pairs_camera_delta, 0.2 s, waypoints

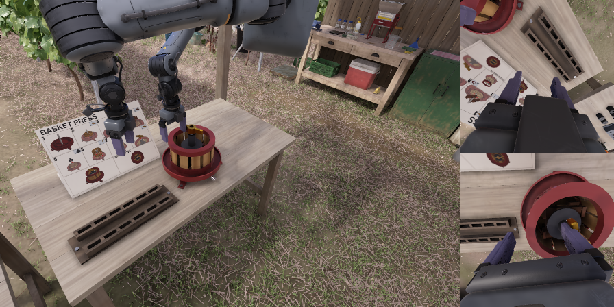R -241 -87 1018, -8 77 64, 58 -48 65, 94. L -367 -28 830, -9 77 64, -12 63 -77, 62. Base. Camera 1610, 8 -77 -63

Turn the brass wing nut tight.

R: position x=+23 y=-15 z=+23 rotation rx=+0.4 ry=-4.5 rz=-3.7 grip=+1 | L: position x=+0 y=+0 z=+0 | base forward=+0 left=+0 turn_left=+0.0
